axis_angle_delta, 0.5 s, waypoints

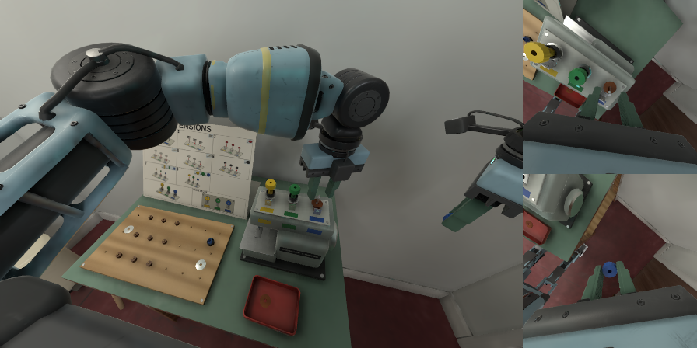R 448 -267 252, 1 0 -100, 75 -66 0, 25. L 499 -52 209, -1 0 -100, 38 -92 -1, 34. Base. Head 13 41. Camera 204 19 505, 73 17 -66, 23 -97 0

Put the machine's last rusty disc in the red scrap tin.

right position: -0.1 0.1 0.0; rotation: -0.22 0.97 -0.13 0.5; gripper: 1.8
left position: 0.0 0.0 -3.0; rotation: -0.36 -0.43 -0.83 1.0
base: 0.0 0.0 0.0
head: -0.1 0.0
